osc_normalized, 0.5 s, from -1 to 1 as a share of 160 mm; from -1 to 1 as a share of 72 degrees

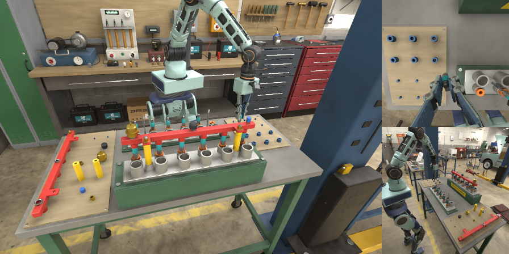R 512 113 115, 1 0 -100, 1 -100 0, 15. Base. Camera 1110 -516 567, -73 43 -54, 49 87 3

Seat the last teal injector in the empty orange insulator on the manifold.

[-0.455, -0.450, 0.040, 0.000, 0.000, -0.168, 1.00, 0.000, 0.000, 0.000]
